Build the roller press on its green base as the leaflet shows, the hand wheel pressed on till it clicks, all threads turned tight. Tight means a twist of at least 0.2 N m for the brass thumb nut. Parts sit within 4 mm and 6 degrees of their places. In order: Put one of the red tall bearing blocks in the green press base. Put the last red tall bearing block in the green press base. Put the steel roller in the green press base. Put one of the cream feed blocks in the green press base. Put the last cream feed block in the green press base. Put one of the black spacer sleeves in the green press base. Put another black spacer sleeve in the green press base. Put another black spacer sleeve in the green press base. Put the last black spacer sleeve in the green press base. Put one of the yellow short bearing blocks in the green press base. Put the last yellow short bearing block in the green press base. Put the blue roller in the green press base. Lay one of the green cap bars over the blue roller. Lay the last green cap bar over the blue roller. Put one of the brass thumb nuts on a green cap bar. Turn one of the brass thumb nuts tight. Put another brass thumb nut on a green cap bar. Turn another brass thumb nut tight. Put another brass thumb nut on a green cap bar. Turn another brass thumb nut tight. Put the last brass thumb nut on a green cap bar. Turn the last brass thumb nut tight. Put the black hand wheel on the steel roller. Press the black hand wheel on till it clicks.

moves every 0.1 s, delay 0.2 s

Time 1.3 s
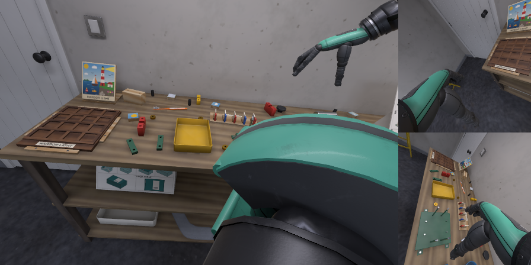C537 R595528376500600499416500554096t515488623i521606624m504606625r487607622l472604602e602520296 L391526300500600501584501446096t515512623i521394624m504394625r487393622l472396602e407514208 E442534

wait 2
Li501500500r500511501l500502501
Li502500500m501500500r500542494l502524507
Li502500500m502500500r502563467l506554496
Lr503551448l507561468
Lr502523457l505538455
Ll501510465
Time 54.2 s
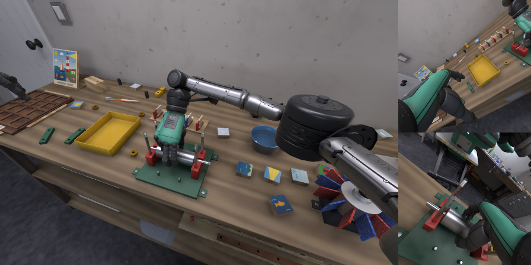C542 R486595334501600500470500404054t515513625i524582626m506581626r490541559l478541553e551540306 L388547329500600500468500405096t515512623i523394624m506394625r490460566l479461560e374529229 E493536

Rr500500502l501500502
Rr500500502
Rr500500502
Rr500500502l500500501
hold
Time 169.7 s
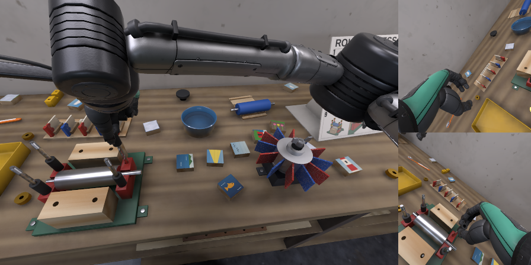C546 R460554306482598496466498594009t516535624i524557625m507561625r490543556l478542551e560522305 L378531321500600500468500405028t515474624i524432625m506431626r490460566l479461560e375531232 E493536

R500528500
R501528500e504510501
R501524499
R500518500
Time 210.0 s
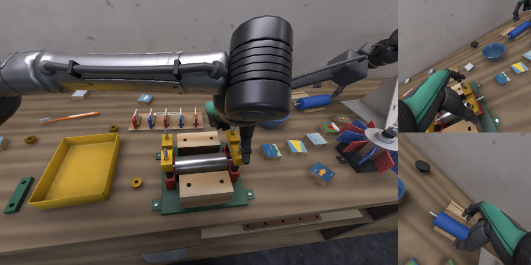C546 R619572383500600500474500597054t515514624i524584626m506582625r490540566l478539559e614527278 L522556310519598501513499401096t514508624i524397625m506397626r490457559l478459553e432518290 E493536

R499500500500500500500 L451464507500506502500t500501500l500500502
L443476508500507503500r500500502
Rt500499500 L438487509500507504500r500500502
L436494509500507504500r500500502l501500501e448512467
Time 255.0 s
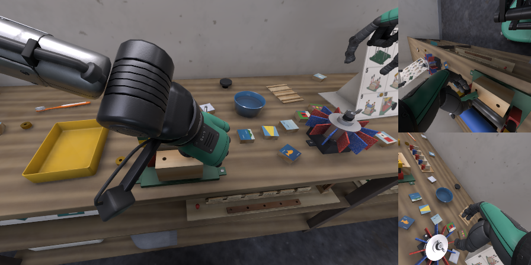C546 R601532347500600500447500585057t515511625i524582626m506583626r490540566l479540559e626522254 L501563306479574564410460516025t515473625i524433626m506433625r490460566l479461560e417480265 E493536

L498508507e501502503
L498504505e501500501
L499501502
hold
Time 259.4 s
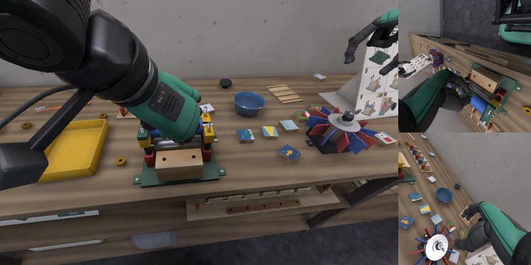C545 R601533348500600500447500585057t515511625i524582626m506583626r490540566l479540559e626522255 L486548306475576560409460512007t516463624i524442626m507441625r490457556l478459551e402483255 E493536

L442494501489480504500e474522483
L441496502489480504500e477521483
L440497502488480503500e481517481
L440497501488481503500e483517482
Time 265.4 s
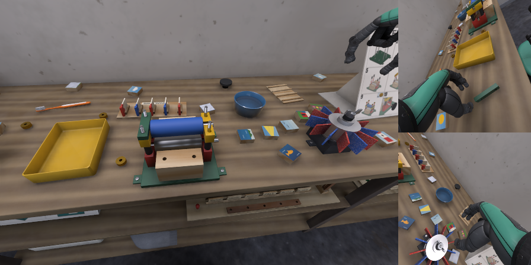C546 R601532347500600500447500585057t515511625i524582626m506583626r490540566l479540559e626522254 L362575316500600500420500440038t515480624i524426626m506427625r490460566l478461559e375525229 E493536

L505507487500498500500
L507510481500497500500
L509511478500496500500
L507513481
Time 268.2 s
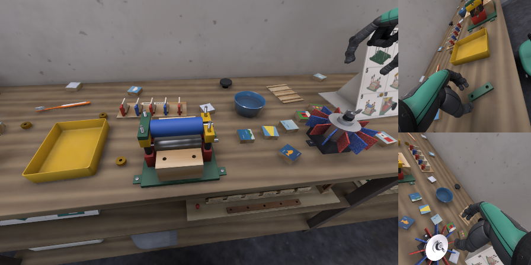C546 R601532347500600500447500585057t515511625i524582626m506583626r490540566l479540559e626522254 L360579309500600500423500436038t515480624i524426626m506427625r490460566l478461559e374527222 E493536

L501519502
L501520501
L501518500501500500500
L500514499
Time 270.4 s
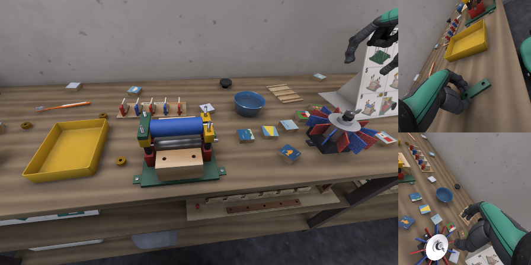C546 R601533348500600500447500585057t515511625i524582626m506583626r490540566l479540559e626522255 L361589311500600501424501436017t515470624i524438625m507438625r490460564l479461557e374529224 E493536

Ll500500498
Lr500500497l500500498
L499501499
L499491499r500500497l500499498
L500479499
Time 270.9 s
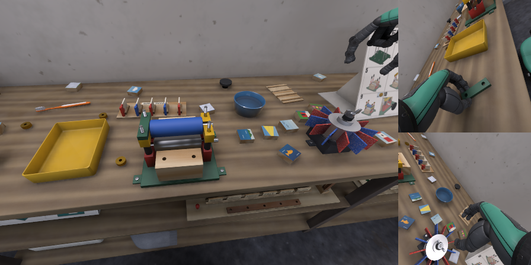C546 R601533348500600500447500585057t515511625i524582626m506583626r490540566l479540559e626522255 L361589311500600501424501436016t515469624i524438625m506438625r491460560l479461554e374529224 E493536

L508466501500501500500
L517458503500502500500t503473489r499499499l500499499
L528452505500503500500
L536449506500504500500
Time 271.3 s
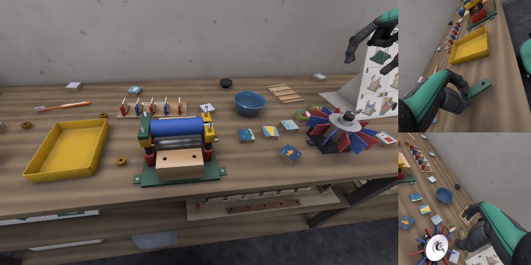C546 R601532347500600500447500585057t515511625i524582626m506583626r490540566l479540559e627522255 L363580311500600500423500436016t515469624i524438625m506438625r491460558l479460552e374528222 E493536

L545453507499505500500i497514495r500499499l500499499
L552461508499506500500
L559473510500507499500
L563483511500507499500r500498499
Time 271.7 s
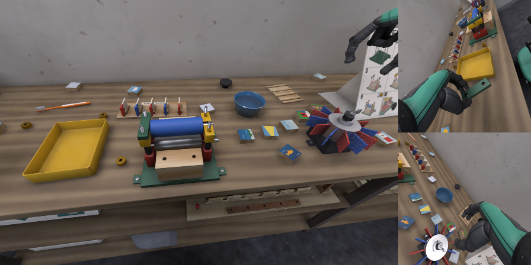C546 R601532348500600500447500585057t515511625i524582626m506583626r490540566l479540559e626522255 L379560313500600500419500441016t516469624i524438625m506438625r490459557l478458551e374526222 E493536

L565491511500507499500
Re500501500 L566494511500507499500e503490519
L566494511500507499500e504488524
L567493511500508499500e506488527
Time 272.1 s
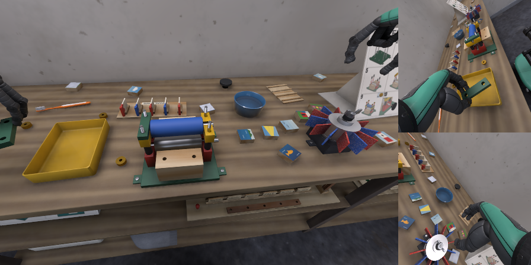C546 R601532348500600500447500585057t515511625i524582626m506583626r490540566l479540559e626522254 L405554317500600500414500450016t516469624i523438625m506438625r490457556l478458551e374524227 E493536

L567495510500508499500e509489531
L566494511500507499500e511486532
L566494511500507499500e515485537
L566493511500507500500e518485538
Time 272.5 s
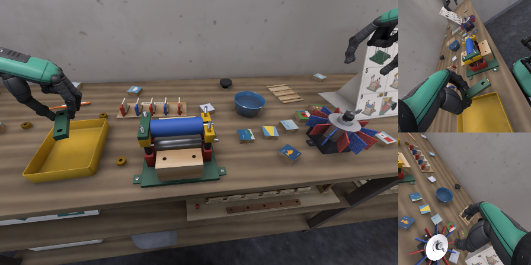C546 R601533348500600500447500585057t515511625i524582626m506583626r490540566l479540559e626523255 L429552321500600499409500458016t516469624i523438625m506438625r490457556l478458551e377519238 E493536

L566494510501508499500e522486539
L566494510501508499500e526487540
L566494511500507499500e531486540
L567493511500507499500e535487539
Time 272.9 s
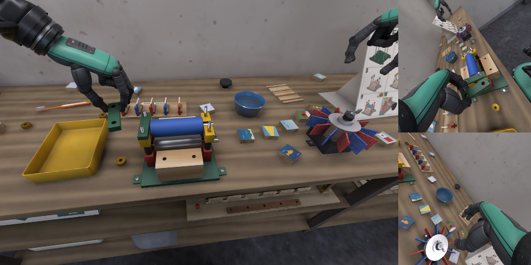C546 R601532347500600500447500585057t515511625i524582626m506583626r490540566l479540559e626522255 L459549326501600499405500470016t516469624i523438625m506438625r490457556l478458551e385512254 E493536

L566494511500507499500e540490539
L566494510501507499500t502474490e544493537
L563494510501507499500e544493531
L556497509500506499500e544496527
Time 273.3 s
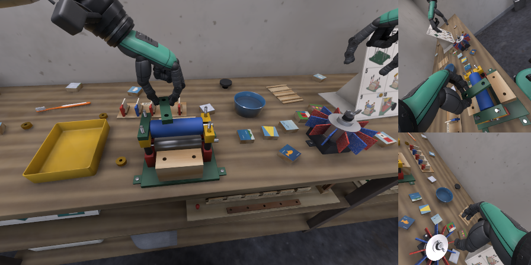C545 R601533348500600500447500585057t515511625i524582626m506583626r490540566l479540559e626523255 L486547330501600498402500479016t516469624i523438625m506438625r490457556l478458551e399508271 E493536

R500498500 L537504507500504499500
L517514503
L503511501
hold
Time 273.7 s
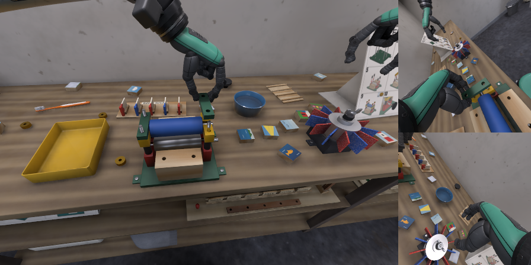C546 R601533347500600500447500585057t515511625i524582626m506583626r490540566l479540559e626522255 L505546333501600498401500487016t515469624i523438625m506438625r490457556l478458551e416505282 E493536

hold
hold
L502501501501502500500
L503503502501504500500
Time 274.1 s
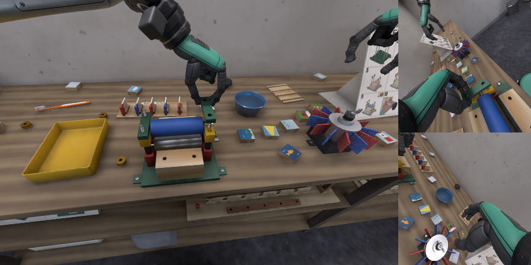C546 R602532347500600500447500585057t515511625i524582626m506583626r490540566l479540559e626522255 L507549333501600499401501487016t515469624i523438625m506438625r490457556l478458551e417507282 E493536

L503503502
L501502501
L500502500
L499503499
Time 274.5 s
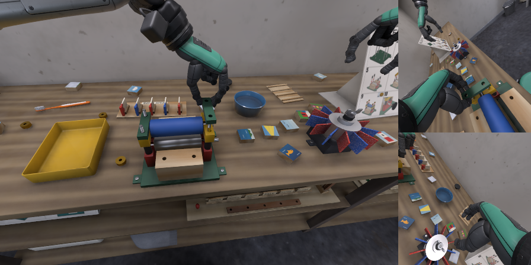C546 R601532347500600500447500585057t515511625i524582626m506583626r490540566l479540559e626522255 L508550334501600499400501490016t515469624i523438625m506438625r490457556l478458551e418508283 E493536

L499503499
L500503500
hold
L500500500
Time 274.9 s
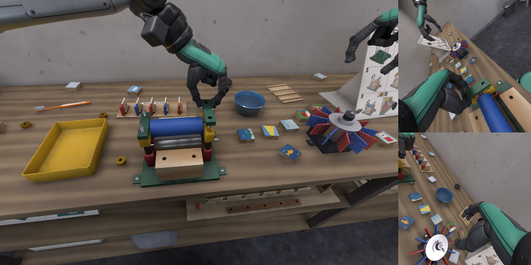C546 R601532347500600500447500585057t515511625i524582626m506583626r490540566l479540559e626522255 L507551334501600499400501490016t515469624i523438625m506438625r490457556l478458551e418508283 E493536

hold
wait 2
L500505499t501474490
L501510499
L500512500
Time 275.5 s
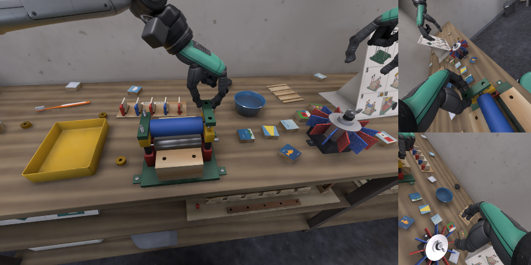C546 R602532347500600500447500585057t515511625i524582626m506583626r490540566l479540559e626522255 L507552334501600500400501490016t515469624i523438625m506438625r490457556l478458551e418509283 E493536

L500509500
L500505499
hold
hold
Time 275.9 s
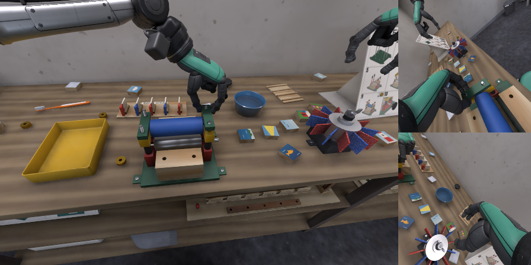C546 R602532347500600500447500585057t515511625i524582626m506583626r490540566l479540559e626522255 L508556334501600500400501490016t515469624i523438625m506438625r490457556l478458551e417511284 E493536

hold
L500502500
L500504500
L500505500
L500504500e501498500
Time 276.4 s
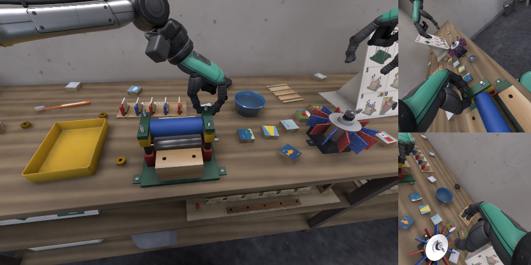C546 R602532347500600500447500585057t515511625i524582626m506583626r490540566l479540559e626522255 L508557333501600499400501490016t515469624i523438625m506438625r490457556l478458551e417511284 E493536

L500503500
hold
hold
hold
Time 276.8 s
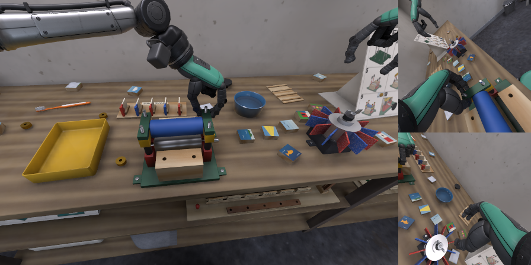C546 R601532348500600500447500585057t515511625i524582626m506583626r490540566l479540559e626522255 L508559334501600500400501490016t515469624i523438625m506438625r490457556l478458551e417511284 E493536

Lt501480493i499511496m500511495
Lt500493498i500504499m500504498
Lt500501500i500499500m500499500
Lt500501500i499498500
Lt500501500i499498500m500498500
Lt500501500i500498500m500498500
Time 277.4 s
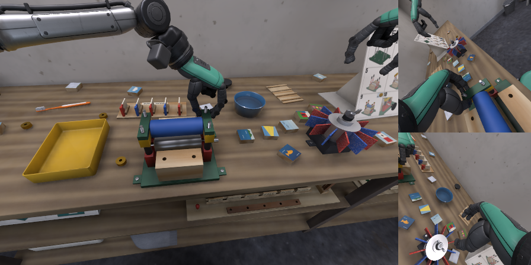C546 R601533348500600500447500585057t515511625i524582626m506583626r490540566l479540559e626523255 L508559334501600499401501490019t515471624i524437625m506437625r490457556l478458551e417511284 E493536

Lt500505500i500495500m500494500r500501501l500501501
Lt500507500i501493500m500493500r500501502l500500503
Lt500505500r500502506l500501503
Lr500501504l501502506
Lr500501506l501501503
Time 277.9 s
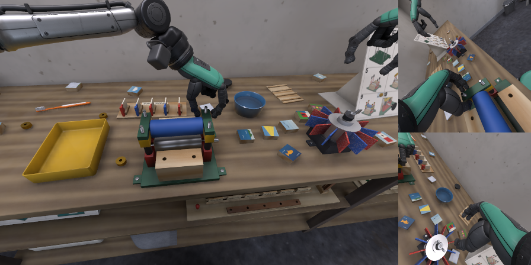C546 R601533348500600500447500585057t515511625i524582626m506583626r490540566l479540559e626523255 L508559334501600499400501490027t515474624i523433625m506433625r490457556l478458551e417511284 E493536

Lr500501505l500500503
Ll500500502
hold
L500498499r500500501
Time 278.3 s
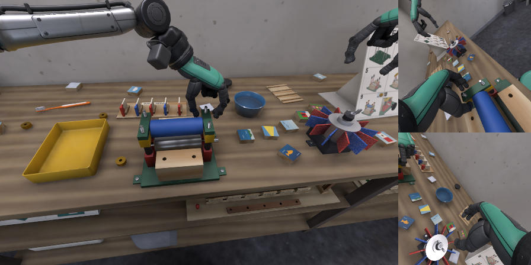C546 R601533348500600500447500585057t515511625i524582626m506583626r490540566l479540559e626523255 L508559334501600499400501490035t514478624i524428625m506429625r490459563l478460557e417511284 E493536

L500489499l500501501
L499478500
L494466501500499500500
Re499500500 L486462501500496501500l501500501e494483492
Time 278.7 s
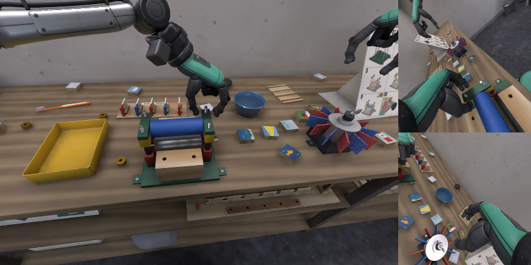C546 R601533348500600500447500585057t515511625i524582626m506583626r490540566l479540559e626523255 L508556334501600499400501490035t514478624i524428625m506429625r490460566l478461559e417511284 E493536

L465473503500489501500e478485483
L445489505500483500500e461493474
L432499506500480500500e456500470
L431498507500480500500e459499466
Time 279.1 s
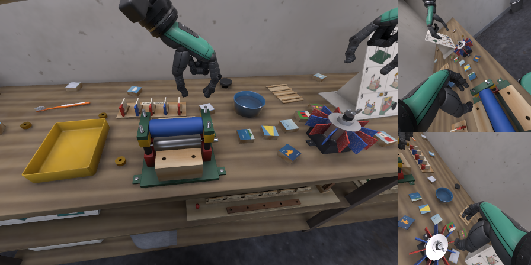C546 R601533348500600500447500585057t515511625i524582626m506583626r490540566l479540559e626522255 L501544334501600500401500483035t514478624i524428625m506428625r490460566l479461560e413505280 E493536

L432501506500480501500
L434499506500480501500
L434499506500480501500
L433500506500480501500e477506470
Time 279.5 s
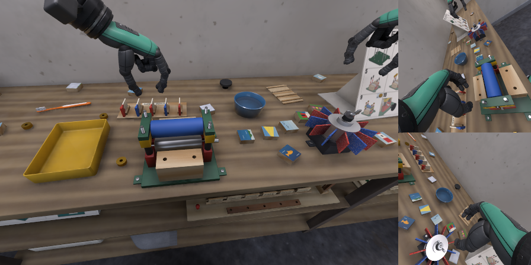C545 R601533348500600500447500585057t515511625i524582626m506583626r490540566l479540559e627523255 L470545338501600500412501453035t514478624i524428625m506429625r490460566l479461560e396506267 E493536

L432500506500479501500e480505470
L432499506500479501500e483506472
L433498506500480501500e486506475
L434500506500480501500e489506479
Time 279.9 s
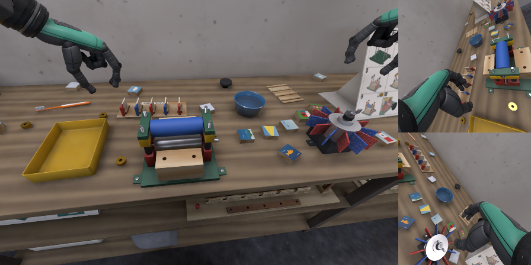C546 R602533348500600500447500585057t515511625i524582626m506583626r490540566l479540559e626522255 L446544340501600500427501432035t514478624i524428625m506429625r490460566l479461560e385508253 E493536

L434502506500480501500e491507482
L434506506500480501500e492509484
L434512506500480501500e494508488
L436517506500480501500
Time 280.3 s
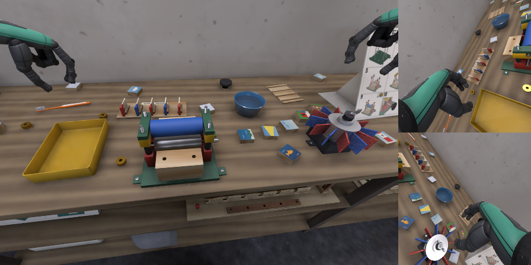C546 R602532348500600500447500585057t515511625i524582626m506583626r490540566l479540559e626522255 L415545342501600500452501412035t514478624i524428625m506428625r490460566l479461560e380511244 E493536

L439525505500481501500
L441530506500482501500
L443534505500483501500
L445536505500483501500
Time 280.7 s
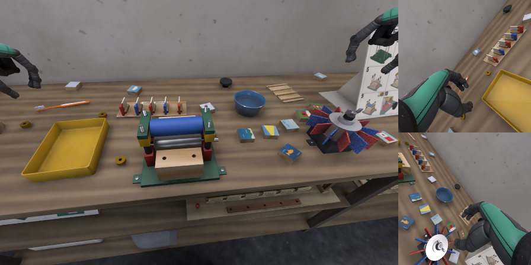C546 R602532347500600500447500585057t515511625i524582626m506583626r490540566l479540559e626522255 L389553345500600500478500402035t514478624i524428625m506429625r490460566l479461560e378515239 E493536

L447536505500484500500e500505505
L450534505501485500500
L461525504501488501500
L474518503500492501500
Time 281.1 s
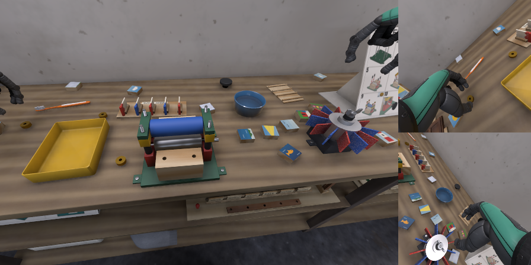C546 R601532347500600500447500585057t515511625i524582626m506583626r490540566l479540559e626523255 L366568347501600499502499400035t514478624i524428625m506428625r490460566l479461560e378519240 E493536

L488508503500496501500
hold
hold
hold
